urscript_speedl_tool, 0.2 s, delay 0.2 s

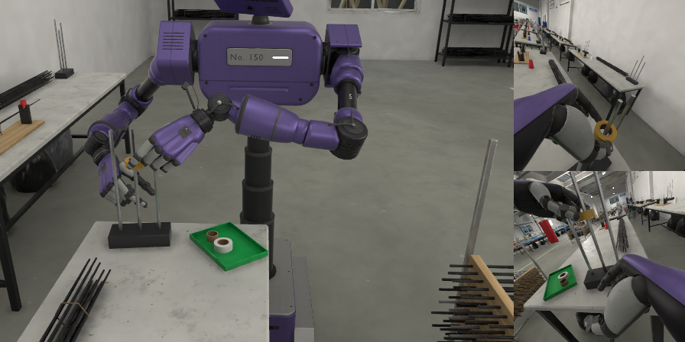R -433 884 1804, 79 61 -9, -11 0 -99, 51, tips 26 28 217, 26 135 220, 11 76 130, -17 70 116, -37 68 104. L -401 648 1611, -73 65 23, 30 0 95, 35, tips 26 -39 218, 26 -122 220, 11 -79 109, -18 -75 98, -39 -73 89. Camera 978, 1 39 92, 100 -1 0

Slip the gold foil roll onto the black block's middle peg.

speedl(in_tool([0.000, 0.000, 0.000, 0.00, 0.00, 0.00]), a=5) # right
rq_move(178) # right
set_thumb([0.000, 0.000, 0.000]) # right
set_index([0.000, 0.000, 0.000]) # right
set_middle([0.000, 0.000, 0.000]) # right
set_ring([0.000, 0.000, 0.000]) # right
set_little([0.000, 0.000, 0.000]) # right
speedl(in_tool([-0.180, -0.002, 0.154, 0.00, 0.00, 0.00]), a=5) # left
rq_move(224) # left
set_thumb([0.000, 0.000, 0.000]) # left
set_index([0.000, 0.000, 0.000]) # left
set_middle([0.000, 0.000, 0.000]) # left
set_ring([0.000, 0.000, 0.000]) # left
set_little([0.000, 0.000, 0.000]) # left
